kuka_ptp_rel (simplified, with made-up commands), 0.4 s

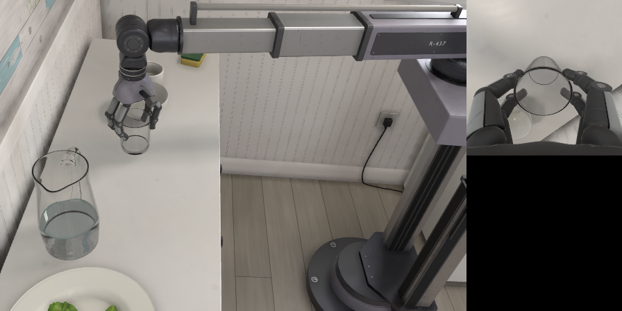R joints -12 193 193 0 -90 -28, 898 176 92, 0 0 -100, 76 65 0, 61, tips 19 -40 147, 18 37 147, -18 37 147, -18 -40 146. Torso joints 828. Camera 764 1138 857, -9 -75 -65, -99 3 11

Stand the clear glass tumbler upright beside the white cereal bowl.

PTP_REL {A1 0.38, A2 0.6, A3 0.6, A4 0.00, A5 0.00, A6 -0.39}
GRIP(46.2)
